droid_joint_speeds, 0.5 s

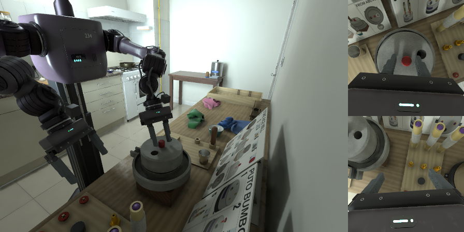R joints 66 78 -79 117 -52 -21 -74, 505 -292 223, 49 13 -87, 26 -97 0, 110. L joints 74 7 -81 68 -65 -29 -67, 607 -73 208, 39 -20 -90, -44 -90 0, 46. Torso joints 844. Base. Camera 887 -483 537, -45 79 -42, 87 49 1

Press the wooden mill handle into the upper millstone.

[0.00, 0.00, 0.00, 0.00, 0.00, 0.00, 0.00, 0.00, 0.04, 0.20, 0.09, 0.23, -0.16, 0.00, 0.14, 0.50, 0.000, 0.000, 0.000, 0.000]
